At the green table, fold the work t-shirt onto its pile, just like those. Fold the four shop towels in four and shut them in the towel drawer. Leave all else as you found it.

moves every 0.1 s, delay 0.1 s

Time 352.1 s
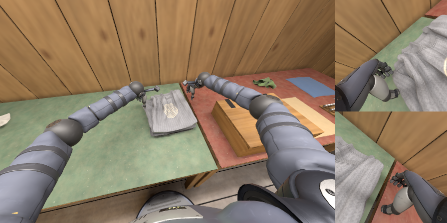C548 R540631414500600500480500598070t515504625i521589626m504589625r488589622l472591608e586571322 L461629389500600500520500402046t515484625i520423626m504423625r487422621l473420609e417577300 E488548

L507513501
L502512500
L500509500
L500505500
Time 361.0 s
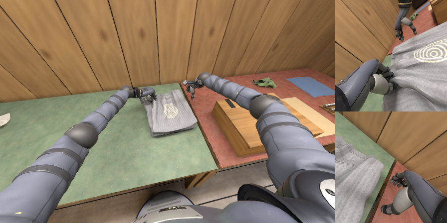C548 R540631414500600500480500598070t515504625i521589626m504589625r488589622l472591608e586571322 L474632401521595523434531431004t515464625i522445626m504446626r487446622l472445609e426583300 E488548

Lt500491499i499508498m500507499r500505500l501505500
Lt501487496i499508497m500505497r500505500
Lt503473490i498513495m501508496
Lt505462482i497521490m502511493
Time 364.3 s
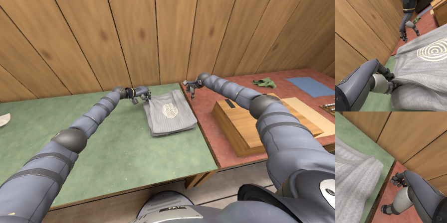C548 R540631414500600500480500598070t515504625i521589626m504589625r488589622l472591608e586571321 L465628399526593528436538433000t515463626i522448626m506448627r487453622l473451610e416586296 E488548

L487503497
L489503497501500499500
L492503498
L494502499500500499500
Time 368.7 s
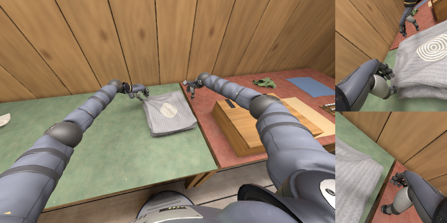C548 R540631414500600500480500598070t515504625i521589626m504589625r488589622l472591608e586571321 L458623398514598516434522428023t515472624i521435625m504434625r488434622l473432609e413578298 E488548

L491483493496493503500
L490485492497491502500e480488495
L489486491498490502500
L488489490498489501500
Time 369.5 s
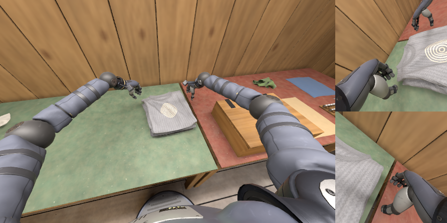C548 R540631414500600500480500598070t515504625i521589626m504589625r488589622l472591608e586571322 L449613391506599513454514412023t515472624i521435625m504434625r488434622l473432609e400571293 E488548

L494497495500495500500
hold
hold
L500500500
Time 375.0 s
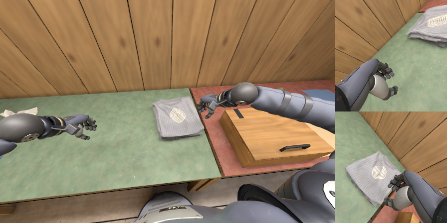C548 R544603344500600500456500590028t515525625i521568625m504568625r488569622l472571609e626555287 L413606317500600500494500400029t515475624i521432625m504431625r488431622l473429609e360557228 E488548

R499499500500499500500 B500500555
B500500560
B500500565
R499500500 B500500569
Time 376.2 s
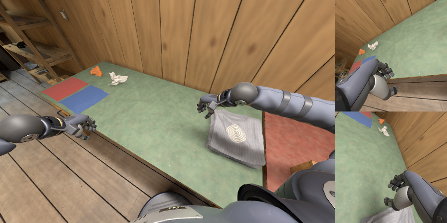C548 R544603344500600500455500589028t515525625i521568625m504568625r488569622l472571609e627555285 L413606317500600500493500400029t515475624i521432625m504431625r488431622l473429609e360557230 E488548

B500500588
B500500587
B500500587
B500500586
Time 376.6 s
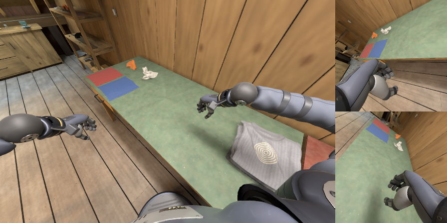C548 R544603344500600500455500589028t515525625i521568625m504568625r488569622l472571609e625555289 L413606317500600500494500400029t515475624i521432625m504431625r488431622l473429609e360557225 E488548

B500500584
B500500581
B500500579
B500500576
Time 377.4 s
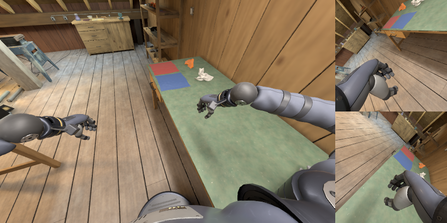C548 R544603344500600500455500589028t515525625i521568625m504568625r488569622l472571609e627555285 L413606317500600500493500400029t515475624i521432625m504431625r488431622l473429609e360557230 E488548

B500500554
R501500500 L501499500 B500500549
B500500544
B500500538
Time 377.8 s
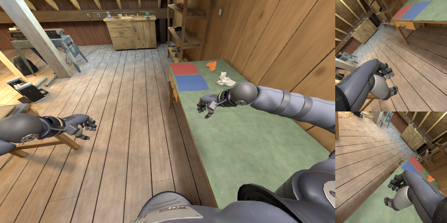C548 R544603344500600500455500589028t515525625i521568625m504568625r488569622l472571609e627555285 L413606317500600500494500400029t515475624i521432625m504431625r488431622l473429609e360557230 E488548

B500500532
L501500501 B500500526
R501500500 B500500520
B500500513
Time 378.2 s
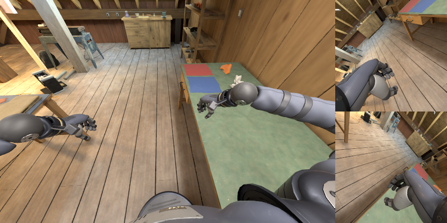C548 R544603344500600500455500589028t515525625i521568625m504568625r488569622l472571609e627555285 L413605318500600500493500400029t515475624i521432625m504431625r488431622l473429609e360557230 E488548

R501500499500501500500 B500500506
R501500499 B501500501
B504500500
B509500500
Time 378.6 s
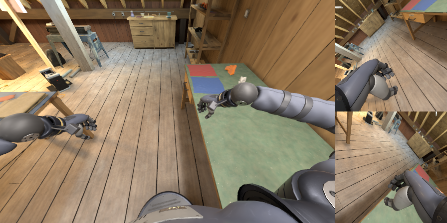C548 R544603344500600500456500590028t515525625i521568625m504568625r488569622l472571609e627555285 L413605318500600500494500400029t515475624i521432625m504431625r488431622l473429609e360557230 E488548

B514500500
B519500500
B523500500
R500500501 B528500500
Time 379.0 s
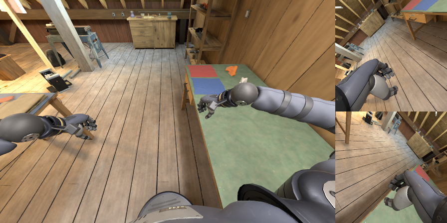C547 R544603344500600500456500590028t515525625i521568625m504568625r488569622l472571609e627555285 L413605318500600500494500400029t515475624i521432625m504431625r488431622l473429609e360557231 E488548

B532500499
B536500499
B540500500
B544500500
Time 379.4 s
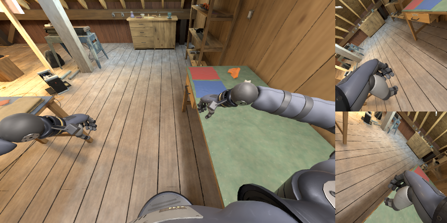C547 R544603344500600500456500590028t515525625i521568625m504568625r488569622l472571609e626555287 L413605318500600500494500400029t515475624i521432625m504431625r488431622l473429609e360557233 E488548

B548500500
B552500500
B555500500
B558500500
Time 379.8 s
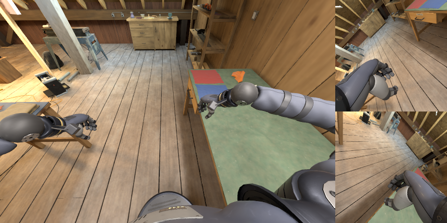C547 R544603344500600500456500590028t515525625i521568625m504568625r488569622l472571609e627555285 L413605318500600500494500400029t515475624i521432625m504431625r488431622l473429609e360557231 E488548

B561500500
B564500500
B566500500
B569500500
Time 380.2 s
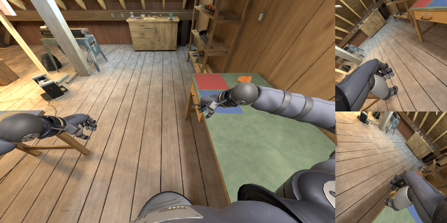C547 R544603344500600500456500590028t515525625i521568625m504568625r488569622l472571609e627555285 L413605318500600500494500400029t515475624i521432625m504431625r488431622l473429609e360557231 E488548

B571500500
B572500500
B574500500
B575500500
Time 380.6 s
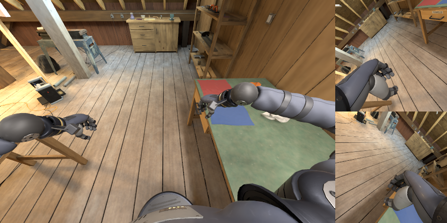C548 R544603344500600500456500590028t515525625i521568625m504568625r488569622l472571609e627555284 L413606318500600500494500400029t515475624i521432625m504431625r488431622l473429609e360557230 E488548

B576500500
B577500500
B577500500
B577500500
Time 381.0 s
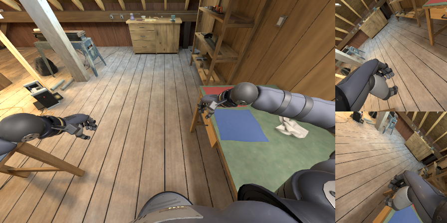C548 R544603344500600500456500590028t515525625i521568625m504568625r488569622l472571609e627555285 L413605318500600500494500400029t515475624i521432625m504431625r488431622l473429609e360557230 E488548

B577500500
B577500500
B576500500
B575500500
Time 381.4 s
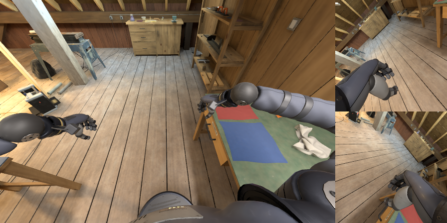C548 R544603344500600500456500590028t515525625i521568625m504568625r488569622l472571609e626555288 L413606318500600500494500400029t515475624i521432625m504431625r488431622l473429609e359557234 E488548

B573500500
B572500500
B570500499
B568500499
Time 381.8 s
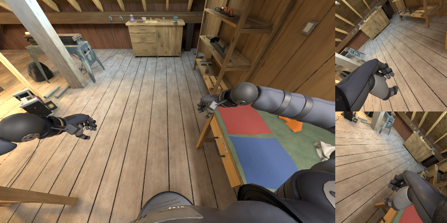C548 R544603344500600500456500590028t515525625i521568625m504568625r488569622l472571609e627555284 L413606318500600500493500400029t515475624i521432625m504431625r488431622l473429609e360557230 E488548

B565500500
B563500500
B560500500
B557500500
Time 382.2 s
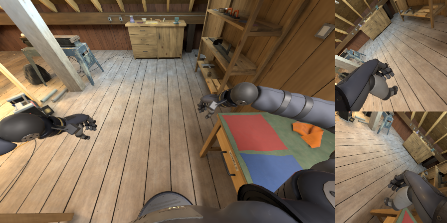C548 R544603344500600500456500590028t515525625i521568625m504568625r488569622l472571609e627555284 L413606318500600500493500400029t515475624i521432625m504431625r488431622l473429609e360557230 E488548

B554500500
B550500500
B546500500
B543500500
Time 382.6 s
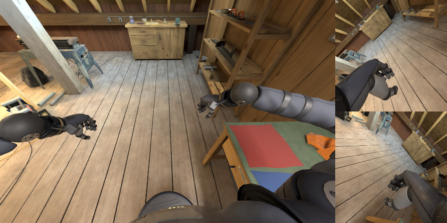C548 R544603344500600500456500590028t515525625i521568625m504568625r488569622l472571609e627555286 L413606317500600500493500400029t515475624i521432625m504431625r488431622l473429609e360557232 E488548

B539500500
B535500500
B530500500
B526500500
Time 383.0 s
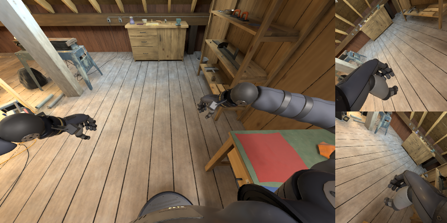C548 R544603344500600500456500590028t515525625i521568625m504568625r488569622l472571609e627555284 L413606318500600500493500400029t515475624i521432625m504431625r488431622l473429609e360557230 E488548

B521500500
B517500500
B512500500
B508500500
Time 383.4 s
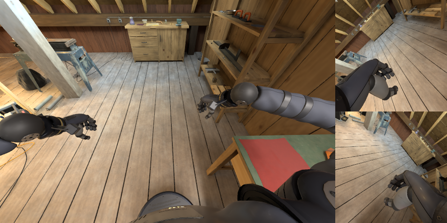C548 R544603344500600500456500590028t515525625i521568625m504568625r488569622l472571609e627555284 L413606318500600500493500400029t515475624i521432625m504431625r488431622l473429609e360557230 E488548

hold
B501500497
B501500492
B503500484
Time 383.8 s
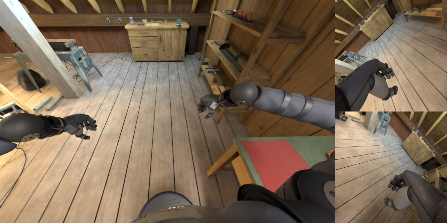C548 R544603344500600500456500590028t515525625i521568625m504568625r488569622l472571609e627555284 L413606318500600500493500400029t515475624i521432625m504431625r488431622l473429609e360557230 E488548

B504500478
R501501501 L501501502 B506500472
B507500466
B508500460
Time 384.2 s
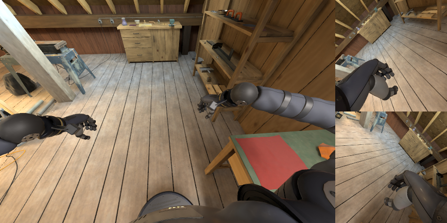C548 R544603344500600500456500590028t515525625i521568625m504568625r488569622l472571609e627555284 L413606318500600500493500400029t515475624i521432625m504431625r488431622l473429609e360557230 E488548

L501499500 B509499455
R501500500 B510499450
L501500501 B511499445
B512499440
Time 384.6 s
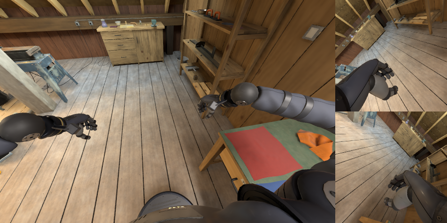C548 R544603344500600500456500590028t515525625i521568625m504568625r488569622l472571609e627555284 L413605318500600500493500400029t515475624i521432625m504431625r488431622l473429609e360557231 E488548

B513499435
B514499431
R501500500 B515499428
B515499425
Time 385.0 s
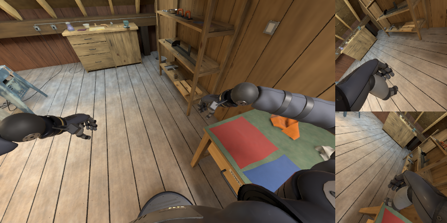C548 R544603344500600500456500590028t515525625i521568625m504568625r488569622l472571609e627555284 L414606318500600500493500400029t515475624i521432625m504431625r488431622l473429609e360557231 E488548

B516499421
L501499500 B516498418
B517498416
B517498416
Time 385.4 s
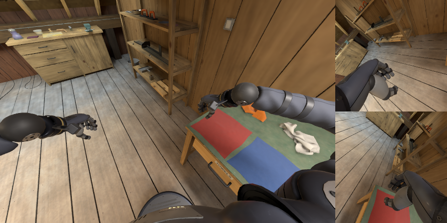C548 R545603344500600500456500590028t515525625i521568625m504568625r488569622l472571609e629554281 L414606318500600500493500400029t515475624i521432625m504431625r488431622l473429609e361557236 E488548

B517498415
L500500500 B517498414
B518498413
R501500499 B518498414
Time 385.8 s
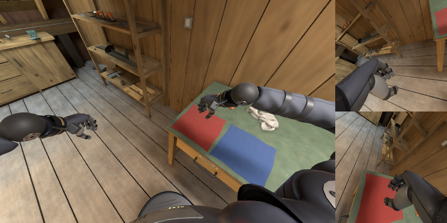C548 R545603344500600500456500590028t515525625i521568625m504568625r488569622l472571609e627554284 L414606318500600500493500400029t515475624i521432625m504431625r488431622l473429609e360557231 E488548

B517498414
B517498416
B517498417
B516498419
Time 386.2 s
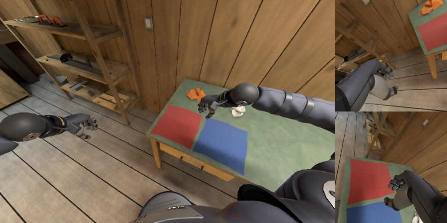C548 R545603344500600500456500590028t515525625i521568625m504568625r488569622l472571609e627554284 L414606318500600500493500400029t515475624i521432625m504431625r488431622l473429609e360557231 E488548

B515498421
B515498424
B515498428
B514498431
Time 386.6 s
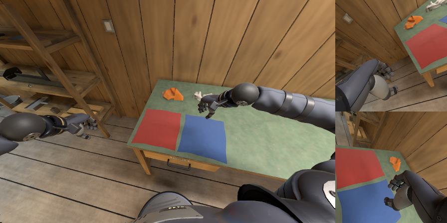C548 R545603344500600500456500590028t515525625i521568625m504568625r488569622l472571609e627554284 L414606318500600500493500400029t515475624i521432625m504431625r488431622l473429609e360557231 E488548

B512498435
R499499500 B511498439
B511498444
B510498449
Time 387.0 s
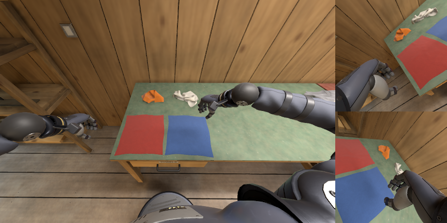C548 R545603344500600500456500590028t515525625i521568625m504568625r488569622l472571609e627554284 L414606318500600500493500400029t515475624i521432625m504431625r488431622l473429609e360557231 E488548

L499500500 B509498455
L499500499 B508499460
B507499465
B505499471
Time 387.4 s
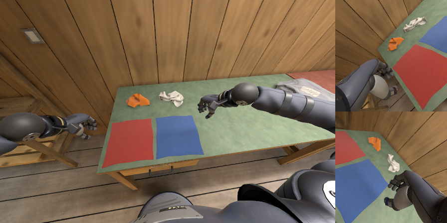C548 R544603344500600500456500590028t515525625i521568625m504568625r488569622l472571609e627554284 L413606318500600500494500400029t515475624i521432625m504431625r488431622l473429609e360557231 E488548

B504499476
R499500500 B503499482
L499500499 B502499488
R499500500
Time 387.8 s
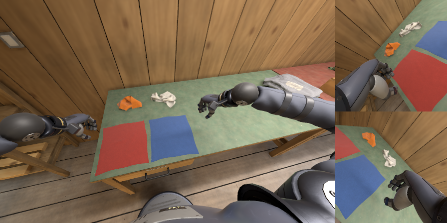C548 R544603344500600500456500590028t515525625i521568625m504568625r488569622l472571609e627555284 L413605318500600500494500400029t515475624i521432625m504431625r488431622l473429609e360557231 E488548

L499500499
hold
hold
hold
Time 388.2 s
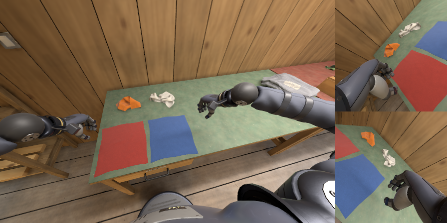C548 R544603344500600500456500590028t515525625i521568625m504568625r488569622l472571609e627555284 L413606318500600500494500400029t515475624i521432625m504431625r488431622l473429609e360557231 E488548

hold
hold
hold
B500500500 E507502
E525509
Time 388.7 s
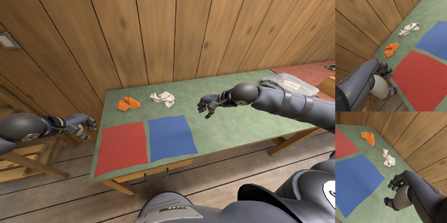C548 R544603344500600500456500590028t515525625i521568625m504568625r488569622l472571609e627555284 L413606318500600500494500400029t515475624i521432625m504431625r488431622l473429609e360557230 E488548

E544515
E550517
E537512
hold
